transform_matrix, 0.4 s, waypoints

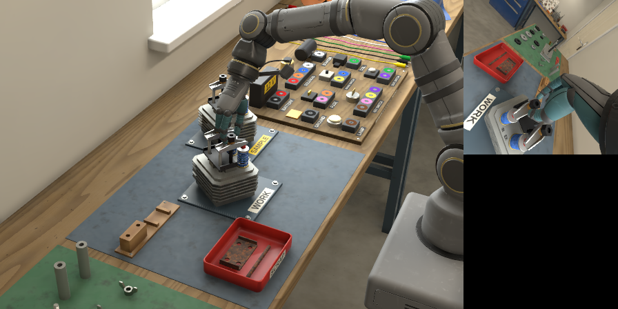R 521 26 157, 1 0 -100, 18 98 0, 15, tips 13 20 105, 13 59 106, 6 36 62. Base. Camera 9 1082 887, 36 -75 -55, -90 -44 2
matrix: -0.984 0.177 0.005 0.521 0.177 0.984 -0.001 0.026 -0.006 0.000 -1.000 0.157; gripper: 0.015; thumb: 0.013 0.020 0.105; index: 0.013 0.059 0.106; middle: 0.006 0.036 0.062
base: 0.000 0.000 0.000

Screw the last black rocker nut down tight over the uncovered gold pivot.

matrix: -0.814 -0.581 0.001 0.520 -0.581 0.814 -0.003 0.025 0.001 -0.003 -1.000 0.156; index: 0.013 0.058 0.106; middle: 0.006 0.037 0.062
